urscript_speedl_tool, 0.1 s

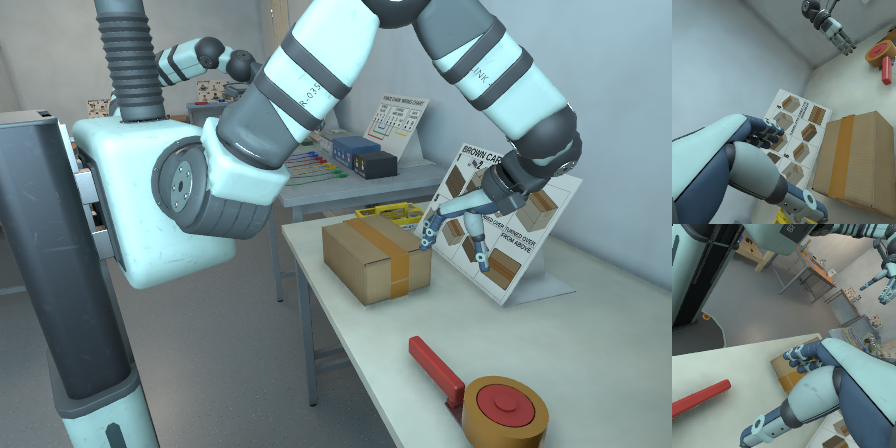R 167 282 549, -7 100 0, -71 -5 70, 81, tips 12 -11 103, 18 89 104, 4 89 105, -11 90 102. L -92 147 949, 25 97 -7, -92 26 30, 81, tips 13 10 103, 18 -89 104, 3 -90 105, -11 -91 102. Base. Camera 1282, -2 38 93, 100 5 0

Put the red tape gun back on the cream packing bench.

speedl(in_tool([-0.033, 0.004, -0.002, 0.12, -0.13, 0.74]), a=5) # right
rq_move(0) # right
set_thumb([0.000, 0.000, 0.000]) # right
set_index([0.000, 0.000, 0.000]) # right
set_middle([0.000, 0.000, 0.000]) # right
set_ring([0.000, 0.000, 0.000]) # right
speedl(in_tool([0.000, 0.000, 0.000, 0.00, 0.00, 0.00]), a=5) # left
rq_move(0) # left
set_thumb([0.000, 0.000, 0.000]) # left
set_index([0.000, 0.000, 0.000]) # left
set_middle([0.000, 0.000, 0.000]) # left
set_ring([0.000, 0.000, 0.000]) # left
set_base([0.000, 0.000, 0.00])
